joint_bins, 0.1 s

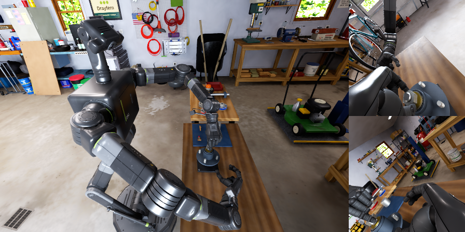R joints 73 31 -132 50 -137 -64 -55, 527 -136 121, -34 92 -17, 94 35 0, 55, tips 15 12 125, 23 82 126, 7 82 125, -10 40 66, -21 40 59. L joints 86 26 -105 86 111 -40 -38, 468 -2 142, 0 -2 -100, -8 100 -2, 14, tips 15 -26 124, 15 -66 126, 7 -45 63, -10 -43 55, -22 -42 51. Torso joints 376. Base. Camera 349 -615 776, -8 81 -57, 100 7 -4

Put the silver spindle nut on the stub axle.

128 128 128 128 128 128 128 146 128 128 128 128 128 128 128 128 128 128 128 128 128 128 128 123 131 132 128 131 130 121 43 128 129 128 128 128 128 128 128 128 128 128 128 128 128 128 128 128 128 128
